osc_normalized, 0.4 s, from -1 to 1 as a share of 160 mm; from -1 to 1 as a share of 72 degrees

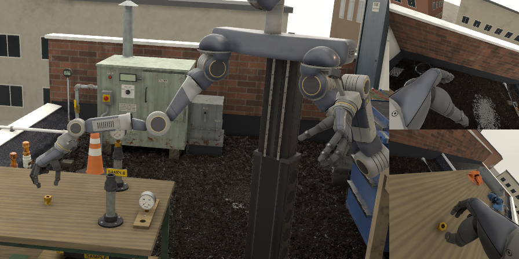R 555 -605 86, 0 0 -100, 83 -56 0, 46, tips 15 16 125, 24 78 126, 6 77 125, -10 41 66, -21 39 60. L 422 345 423, 50 -56 -66, -60 -78 20, 96, tips 15 12 123, 21 -106 124, 4 -106 125, -13 -107 122, -28 -104 102. Base. Camera 1568 770 803, -78 -55 -28, -59 81 5

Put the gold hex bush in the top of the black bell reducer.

[0.002, 0.012, -0.115, 0.000, 0.001, 0.007, 0.21, -0.001, 0.040, -0.004, -0.007, -0.024, -0.002, -0.002, -0.020, 0.000, 0.000, 0.000, 0.000, 0.000, 0.000, 0.000, 0.000, 0.000, 0.000, 0.000, 0.000, 0.000, -1.00, 0.000, 0.000, 0.000, 0.000, 0.000, 0.000, 0.000, 0.000, 0.000, 0.000, 0.000, 0.000, 0.000, 0.000, 0.000, 0.000, 0.000, 0.000]
